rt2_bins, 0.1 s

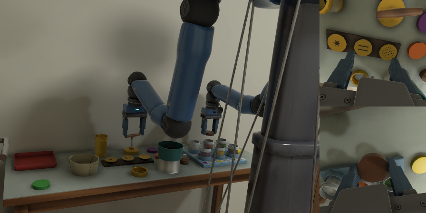R 577 -69 95, 1 0 -100, 23 -97 0, 55. L 431 336 126, 4 0 -100, 23 -97 1, 66. Base. Camera -794 512 488, 96 -22 -19, -21 -97 8

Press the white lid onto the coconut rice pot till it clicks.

0 119 123 131 128 129 128 133 128 146 127 128 130 128 77 128 128 128
